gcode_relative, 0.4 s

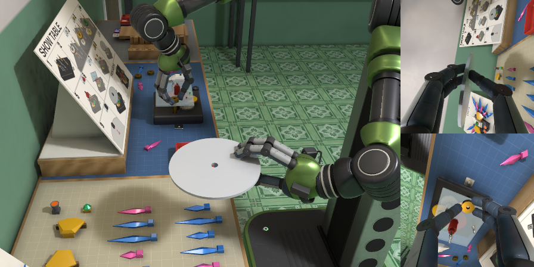R 496 -71 81, 0 0 -100, 88 48 0, 17, tips 0 -18 145, 12 16 146, -12 16 146. L 384 336 177, 88 -45 17, 15 -8 -98, 0, tips 0 9 144, 12 -7 146, -12 -6 146. Base. Camera 528 928 625, -9 -83 -56, -100 9 2

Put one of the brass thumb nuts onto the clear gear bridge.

T1 G91 G1 X0.5 Y-0.3 Z0.4 A-0.3 B0.1 C40.5 S21.7
T1 M100 (thumb) 0.0 -3.0 -0.4
T1 M100 (index) 0.0 2.4 -0.4
T1 M100 (middle) 0.0 2.6 0.3
